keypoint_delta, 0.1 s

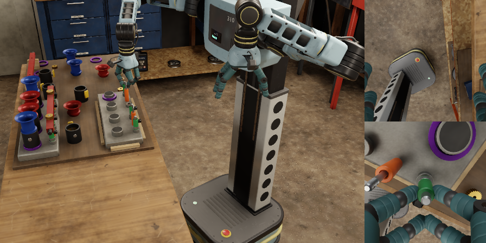R -214 759 1465, -2 100 2, -71 -3 70, 10, tips 19 -13 129, 19 14 129, -19 4 127, -19 -5 127. L 165 531 989, 0 100 0, -100 0 -9, 112, tips 19 66 131, 19 -66 131, -19 -66 131, -19 66 131. Base. Camera 1702, 0 54 84, 100 -1 0

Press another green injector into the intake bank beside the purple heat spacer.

R499500499498500504504500497t500498500i500502500m500502500r500498500 L500500500 B500500500
